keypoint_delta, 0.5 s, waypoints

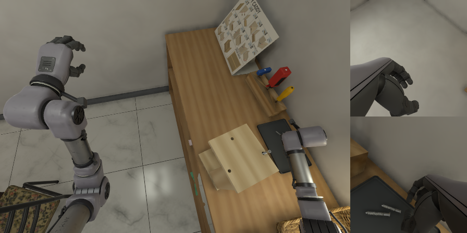R 600 744 212, -1 100 0, 94 1 34, 6, tips 16 32 108, 22 61 110, 5 44 74, -11 40 67, -27 38 60. L -293 358 360, -4 67 74, -9 74 -67, 36, tips 15 -21 124, 23 -72 125, 5 -73 125, -13 -72 122, -34 -74 110. Base. Head 0 66. Camera 1570, 0 91 41, 100 0 0

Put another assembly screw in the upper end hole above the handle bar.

R497546508506501504498500498t500500500i500500500m500499499r500500500l500500500 L500500500501497503500503497t500500500i500500500m500499499r500500500l500500500 B500500500
